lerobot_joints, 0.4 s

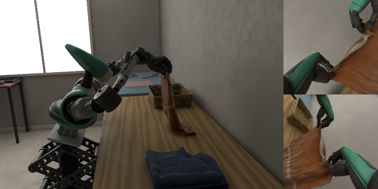R joints 139 54 -79 106 87 -60 -3, 587 -111 1141, 62 -3 -78, 47 81 34, 0, tips 23 46 122, 22 65 127, 4 55 125, -12 52 122, -28 54 109. L joints 141 52 -83 120 55 -72 59, 582 102 1126, 63 0 -78, -76 22 -61, 0, tips 17 -38 125, 22 -50 126, 8 -48 126, -12 -47 122, -28 -49 109. Torso joints 103. Base. Camera 340 -1576 1393, 7 97 -24, 100 -8 -4
{"right_j1.pos": 139.2, "right_j2.pos": 53.6, "right_j3.pos": -78.7, "right_j4.pos": 106.5, "right_j5.pos": 87.0, "right_j6.pos": -60.1, "right_j7.pos": -2.6, "right_grip.pos": 0, "right_thumb_x.pos": 23.1, "right_thumb_y.pos": 46.3, "right_thumb_z.pos": 122.1, "right_index_x.pos": 22.4, "right_index_y.pos": 64.9, "right_index_z.pos": 127.2, "right_middle_x.pos": 4.1, "right_middle_y.pos": 55.1, "right_middle_z.pos": 124.7, "right_ring_x.pos": -12.4, "right_ring_y.pos": 51.5, "right_ring_z.pos": 121.9, "right_little_x.pos": -27.6, "right_little_y.pos": 53.7, "right_little_z.pos": 109.3, "left_j1.pos": 140.8, "left_j2.pos": 51.6, "left_j3.pos": -83.5, "left_j4.pos": 119.9, "left_j5.pos": 55.1, "left_j6.pos": -72.4, "left_j7.pos": 59.2, "left_grip.pos": 0, "left_thumb_x.pos": 16.7, "left_thumb_y.pos": -38.0, "left_thumb_z.pos": 124.8, "left_index_x.pos": 21.6, "left_index_y.pos": -50.0, "left_index_z.pos": 125.6, "left_middle_x.pos": 7.9, "left_middle_y.pos": -48.4, "left_middle_z.pos": 125.6, "left_ring_x.pos": -12.4, "left_ring_y.pos": -46.7, "left_ring_z.pos": 122.0, "left_little_x.pos": -27.6, "left_little_y.pos": -48.7, "left_little_z.pos": 108.7, "t1.pos": 103.1, "forward.pos": 0.0, "left.pos": 0.0, "turn_left.pos": 0.0}

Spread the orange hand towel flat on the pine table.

{"right_j1.pos": 138.1, "right_j2.pos": 57.9, "right_j3.pos": -78.4, "right_j4.pos": 114.5, "right_j5.pos": 85.9, "right_j6.pos": -60.5, "right_j7.pos": 1.7, "right_grip.pos": 0, "right_thumb_x.pos": 19.5, "right_thumb_y.pos": 70.7, "right_thumb_z.pos": 108.6, "right_index_x.pos": 19.6, "right_index_y.pos": 39.9, "right_index_z.pos": 117.8, "right_middle_x.pos": 5.0, "right_middle_y.pos": 48.0, "right_middle_z.pos": 121.3, "right_ring_x.pos": -12.4, "right_ring_y.pos": 51.9, "right_ring_z.pos": 121.9, "right_little_x.pos": -27.5, "right_little_y.pos": 53.7, "right_little_z.pos": 109.3, "left_j1.pos": 139.7, "left_j2.pos": 54.6, "left_j3.pos": -83.0, "left_j4.pos": 126.9, "left_j5.pos": 55.3, "left_j6.pos": -75.1, "left_j7.pos": 62.4, "left_grip.pos": 0, "left_thumb_x.pos": 19.8, "left_thumb_y.pos": -72.9, "left_thumb_z.pos": 107.2, "left_index_x.pos": 18.6, "left_index_y.pos": -29.0, "left_index_z.pos": 115.2, "left_middle_x.pos": 5.1, "left_middle_y.pos": -38.4, "left_middle_z.pos": 120.2, "left_ring_x.pos": -12.4, "left_ring_y.pos": -46.8, "left_ring_z.pos": 122.1, "left_little_x.pos": -27.7, "left_little_y.pos": -48.8, "left_little_z.pos": 108.7, "t1.pos": 103.2, "forward.pos": 0.1, "left.pos": 0.0, "turn_left.pos": 0.0}
